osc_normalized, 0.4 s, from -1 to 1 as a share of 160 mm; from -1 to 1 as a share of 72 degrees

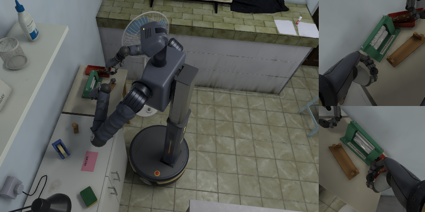R 495 -133 74, 0 0 -100, 85 52 0, 22, tips 15 28 124, 24 64 125, 6 65 125, -10 40 60, -21 40 54. L 443 114 69, 0 0 -100, -100 8 0, 23, tips 15 -28 124, 24 -66 126, 6 -66 125, -9 -40 58, -21 -40 52. Base. Camera -339 827 1418, 23 -52 -82, -89 -46 4

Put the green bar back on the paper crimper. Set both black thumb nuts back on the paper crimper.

[0.288, 0.191, 0.357, 0.001, 0.002, 0.023, 0.84, -0.008, -0.066, 0.015, 0.000, 0.037, 0.009, 0.002, 0.031, 0.009, 0.000, 0.006, -0.011, -0.002, 0.009, -0.016, 0.233, -0.025, 0.363, 0.001, 0.006, -0.072, 0.83, -0.004, 0.037, 0.008, 0.005, -0.020, 0.002, 0.000, -0.015, 0.003, -0.007, -0.012, 0.001, -0.003, -0.005, -0.006, 0.000, 0.000, 0.000]
